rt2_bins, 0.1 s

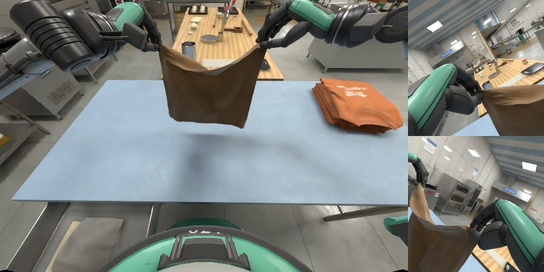R 528 -158 1195, 41 56 -73, 60 44 67, 0, tips 17 45 121, 21 59 125, 4 59 124, -13 55 122, -28 57 109. L 529 129 1191, 63 -24 -74, -74 11 -67, 0, tips 16 -43 122, 21 -58 125, 4 -56 124, -13 -53 122, -27 -55 109. Base. Head 0 48. Camera 113 0 1333, 61 0 -80, 0 -100 0

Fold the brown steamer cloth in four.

0 126 127 126 128 128 128 254 128 128 128 128 128 128 128 128 128 128 128 128 128 128 128 126 129 126 128 128 128 255 128 128 128 128 128 128 128 128 128 128 128 128 128 128 128 128 128 128 128 128
